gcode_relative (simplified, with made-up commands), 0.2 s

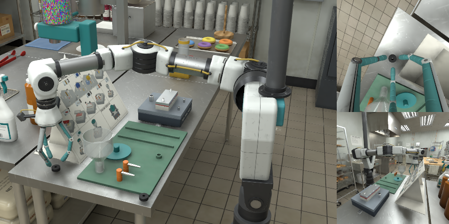R 678 30 46, 0 0 -100, -13 -99 0, 42, tips 0 -28 199, 24 14 199, -23 14 199. Base. Camera 101 1039 808, 16 -87 -46, -98 -20 2

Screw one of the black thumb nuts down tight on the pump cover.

G91 G1 X0.0 Y0.7 Z-16.4 A0.0 B0.0 C0.0 S42.0
